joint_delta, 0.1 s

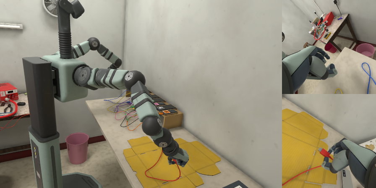R joints 153 73 -101 61 -71 -4 -9, 155 -725 112, 13 18 -98, 78 -63 -1, 5, tips 15 26 91, 16 50 92, 5 38 54, -8 36 47. L joints 124 -14 15 76 69 -71 108, 469 197 192, 7 10 -99, 83 -56 0, 11, tips 15 -23 90, 15 -56 92, 5 -37 62, -9 -34 55. Torso joints 752. Base. Camera -449 -1016 647, 71 62 -33, 67 -74 8

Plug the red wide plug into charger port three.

R485481530533511495477495t500505498i500494497m500500500r500499500 L500500499499500500499501t500500500m500500500r500500500 B501496493
